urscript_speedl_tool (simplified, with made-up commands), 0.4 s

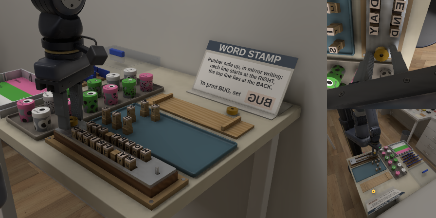R -172 287 585, -1 100 0, -34 0 -94, 32. Base. Camera 333, 0 41 91, 100 -1 0

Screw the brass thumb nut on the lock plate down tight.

speedl(in_tool([-0.001, -0.002, 0.000, -0.02, 0.01, -1.96]), a=5)
rq_move(180)
set_base([0.000, 0.000, 0.000])
